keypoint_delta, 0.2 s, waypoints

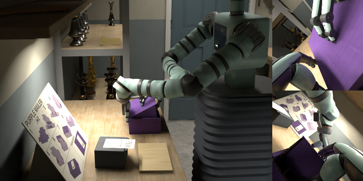R 60 545 1488, -38 92 -9, -89 -39 -22, 54, tips 13 7 105, 18 74 105, 4 73 105. L -47 591 1473, 4 100 0, 13 0 -99, 80, tips 13 7 104, 18 -85 105, 4 -86 105. Base. Camera 1452, 0 30 95, 100 0 0

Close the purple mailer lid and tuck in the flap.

R509508502475492494502497500t500501500i500497501m500499500 L500500500501500495500500504t500500500i500500500m500500500 B500500500
